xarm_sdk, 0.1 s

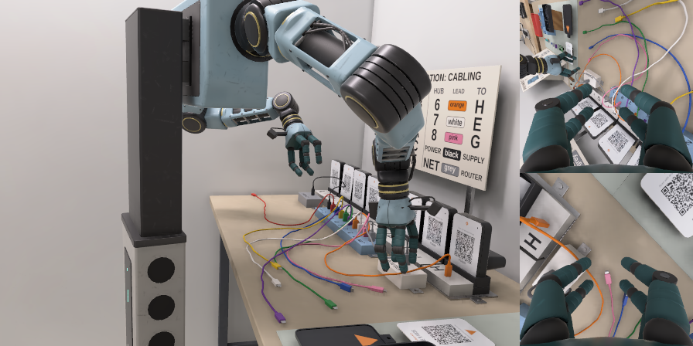R 335 -311 78, 10 -12 -99, -86 -51 -3, 39, tips 19 -28 131, 19 28 131, -19 27 131, -19 -27 131. L 330 63 215, -1 -70 -71, 0 71 -70, 38, tips 18 27 131, 19 -27 131, -19 -27 131, -19 27 131. Base. Camera -282 -970 407, 40 90 -18, 91 -40 3
right.set_servo_cartesian([334.9, -310.6, 78.0, -178.5, -9.0, -59.8])
right.set_gripper_position(299)
right.move_thumb(18.6, -27.8, 131.3)
right.move_index(18.6, 27.7, 131.4)
right.move_middle(-18.6, 27.2, 131.3)
right.move_ring(-18.6, -27.4, 131.5)
left.set_servo_cartesian([329.7, 62.7, 214.7, -135.2, -0.3, 179.8])
left.set_gripper_position(287)
left.move_thumb(18.4, 27.0, 131.3)
left.move_index(18.6, -26.9, 130.9)
left.move_middle(-18.6, -26.7, 130.7)
left.move_ring(-18.6, 26.9, 130.6)
base.move(0.0, 0.0, 0.0)

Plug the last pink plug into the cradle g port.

right.set_servo_cartesian([333.0, -312.9, 67.1, -179.7, -9.9, -61.1])
right.set_gripper_position(300)
right.move_thumb(18.5, -27.9, 131.3)
right.move_index(18.6, 27.6, 131.6)
right.move_middle(-18.6, 27.4, 131.3)
right.move_ring(-18.6, -27.6, 131.4)
left.set_gripper_position(295)
left.move_thumb(18.4, 27.1, 130.8)
left.move_index(18.6, -27.7, 131.0)
left.move_middle(-18.6, -27.4, 130.8)
left.move_ring(-18.6, 27.6, 130.8)
